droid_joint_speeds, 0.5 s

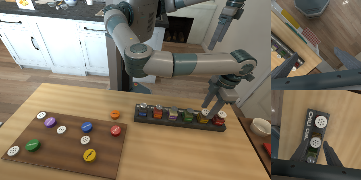R joints 86 35 -81 77 -95 95 1, 717 -265 109, -1 0 -100, 65 -76 0, 52. L joints 112 12 -89 85 -69 97 -105, 586 -17 318, 0 0 -100, 0 100 0, 128. Torso joints 611. Base. Camera 703 -799 593, -45 58 -68, 75 65 5

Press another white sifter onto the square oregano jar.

[0.02, 0.50, 0.07, 0.49, 0.08, 0.09, 0.30, 0.59, 0.00, 0.00, 0.00, 0.00, 0.00, 0.00, 0.00, 0.00, 0.000, 0.000, 0.000, 0.000]
